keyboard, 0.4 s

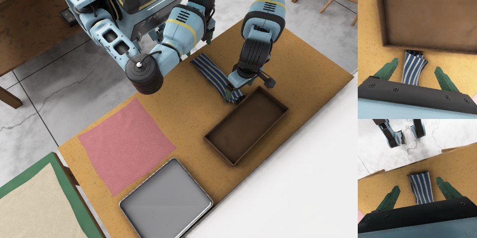R 50 713 628, -1 100 -1, 82 1 57, 95. L 194 714 422, 0 100 1, -82 1 -57, 95. Base. Camera 796, -4 92 39, 100 4 0

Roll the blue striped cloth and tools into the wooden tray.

R> d13 f42 s9 e1 x3 L> a4 f42 w7 e1 z4
